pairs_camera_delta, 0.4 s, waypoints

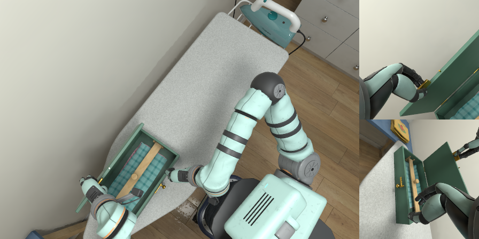R -1 179 893, -1 -2 100, -100 5 -1, 29, tips 13 19 105, 18 61 106, 3 60 106. L -238 188 761, -16 12 98, 79 61 5, 11, tips 14 -29 103, 17 -51 104, 4 -54 105. Base. Camera 1921, -1 -25 -97

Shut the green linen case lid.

R: position x=+14 y=+9 z=-1 rotation rx=+5.5 ry=-4.4 rz=-14.7 grip=+1 thumb thumb_x=+0 thumb_y=-1 thumb_z=+0 index index_x=+0 index_y=+0 index_z=+0 middle middle_x=+0 middle_y=+0 middle_z=-1 | L: position x=+54 y=+41 z=+28 rotation rx=+3.8 ry=+0.0 rz=+15.0 grip=+21 thumb thumb_x=-1 thumb_y=+14 thumb_z=+2 index index_x=+0 index_y=-9 index_z=+1 middle middle_x=+0 middle_y=-7 middle_z=+0 | base forward=+0 left=+0 turn_left=+0.0
